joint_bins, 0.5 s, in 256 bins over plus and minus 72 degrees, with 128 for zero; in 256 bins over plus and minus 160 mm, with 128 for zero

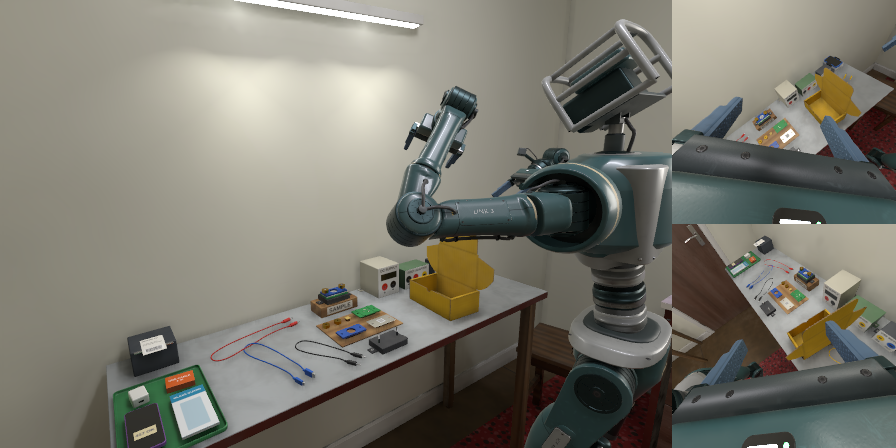R joints 20 62 8 142 -83 74 3, 351 -177 415, 44 69 -57, 82 -57 -4, 110. L joints 85 62 -29 129 -88 87 3, 395 192 575, 70 -47 -54, -71 -56 -43, 110. Torso joints 495. Base. Camera -215 1039 629, 74 -63 -23, -65 -76 -4

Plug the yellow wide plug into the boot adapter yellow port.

128 128 128 128 128 128 129 255 128 129 129 128 129 128 128 255 128 164 60 121
